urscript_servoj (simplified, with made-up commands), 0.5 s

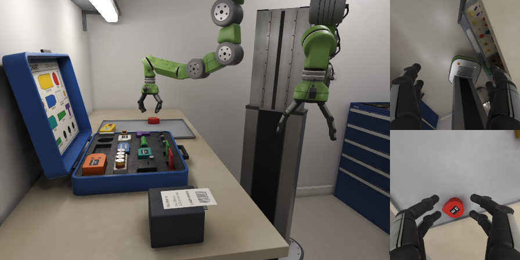R joints 88 -8 61 45 137 124 113, 95 -636 940, 1 1 -100, 43 -90 -1, 59, tips 19 -38 146, 18 38 146, -18 37 146, -18 -37 146. L joints 6 -44 75 86 70 -159 165, 369 229 1025, 0 0 -100, 19 -98 0, 126, tips 18 74 147, 18 -74 147, -18 -74 147, -18 74 147. Torso joints 831. Base. Camera 1199 364 1225, -82 -52 -26, -54 84 3
right: servoj([1.5426, -0.1341, 1.0697, 0.7933, 2.3946, 2.1663, 1.9700])
right: rq_move(135)
right: set_thumb([0.019, -0.038, 0.146])
right: set_index([0.018, 0.038, 0.146])
right: set_middle([-0.018, 0.037, 0.146])
right: set_ring([-0.018, -0.037, 0.146])
left: servoj([0.1124, -0.7639, 1.3076, 1.4970, 1.2231, -2.7824, 2.8739])
left: rq_move(0)
left: set_thumb([0.018, 0.074, 0.147])
left: set_index([0.018, -0.074, 0.147])
left: set_middle([-0.018, -0.074, 0.147])
left: set_ring([-0.018, 0.074, 0.147])
set_torso([0.831])
set_base([0.000, 0.000, 0.0000])

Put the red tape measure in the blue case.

right: servoj([1.6184, -0.0412, 0.9483, 0.7569, 2.4521, 2.0467, 1.9791])
right: rq_move(134)
right: set_middle([-0.018, 0.038, 0.146])
right: set_ring([-0.018, -0.038, 0.146])
left: servoj([0.1119, -0.7636, 1.3070, 1.4975, 1.2218, -2.7828, 2.8739])
set_base([0.000, 0.000, -0.0002])
